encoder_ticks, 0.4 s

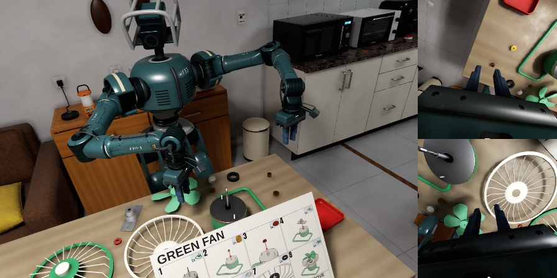R joints 80 41 -75 88 83 -98 13, 514 -217 164, 0 0 -100, 55 -84 0, 30. L joints 109 37 -114 78 -73 81 37, 549 237 196, 0 0 -100, 1 -100 0, 29. Torso joints 415. Base. Camera 1121 -482 759, -72 45 -52, 57 81 -9
2961,2515,1191,3055,2988,933,2191,30,3284,2464,749,2932,1222,2972,2470,29,415,0,0,2048

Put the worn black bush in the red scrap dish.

3000,2320,1191,2872,2967,917,2203,30,3284,2464,749,2932,1222,2972,2470,29,415,0,0,2048
